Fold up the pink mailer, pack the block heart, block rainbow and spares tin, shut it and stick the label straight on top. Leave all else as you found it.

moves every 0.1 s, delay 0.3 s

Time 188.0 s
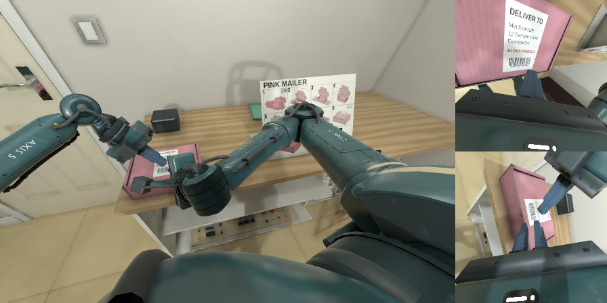C542 R461582317445557561484421559013e547551334 L451583328557582508579443522000e389556259 E475542

R519488507489500497500e532485498 L450476482497500509540
R519488507489500497500 L454478483497500508500
R519487508489500497500 L470486489498500505500
R518488507489500497500 L489495496
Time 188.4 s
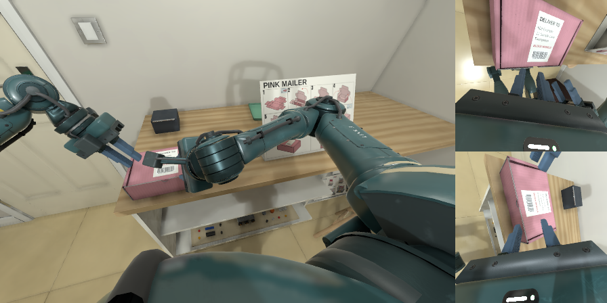C542 R468577320447568551481432571045e559547334 L433574321548588506585452523028e382549252 E475542

R511493504493500498500
R504498501
R500500500
hold
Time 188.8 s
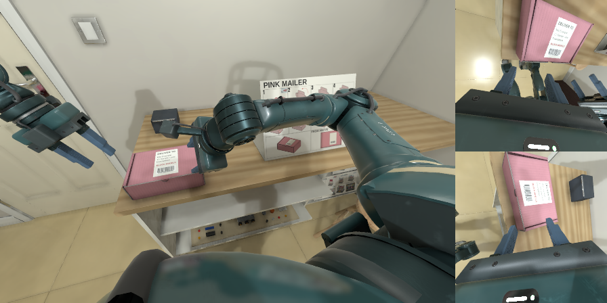C542 R476571323451578539478445581060e571542332 L420568317541591504588459524059e379544247 E475542

hold
hold
hold
hold
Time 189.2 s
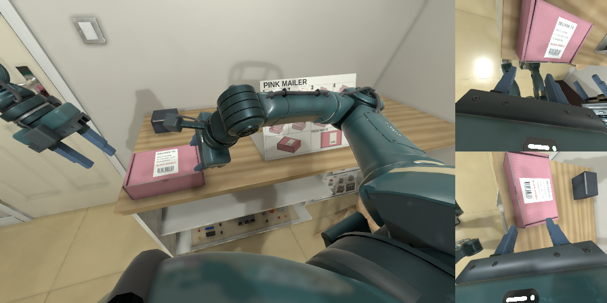C542 R477571323451579538478447582060e572541332 L420568317541591504588460524059e379544247 E475542

hold
hold
hold
hold
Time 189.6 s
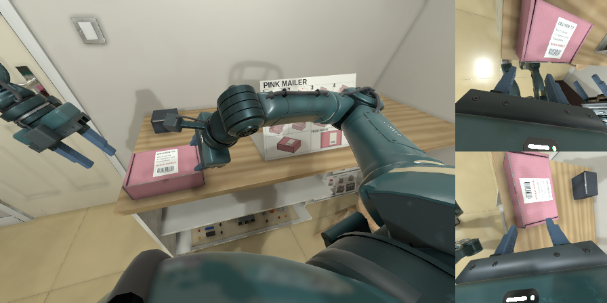C542 R477571323451579538478447582060e572541332 L420568317541591504588460524059e379544247 E475542

hold
hold
hold
hold
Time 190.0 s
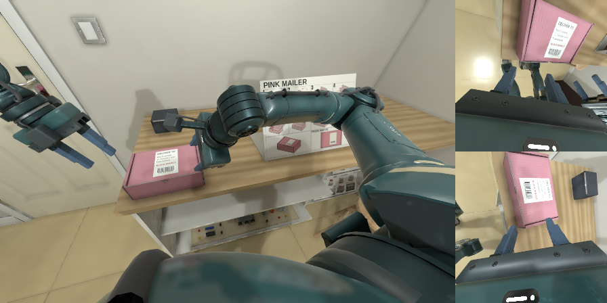C542 R477571323451579538478447582060e572541332 L420568317541591504588460524059e379544247 E475542

done
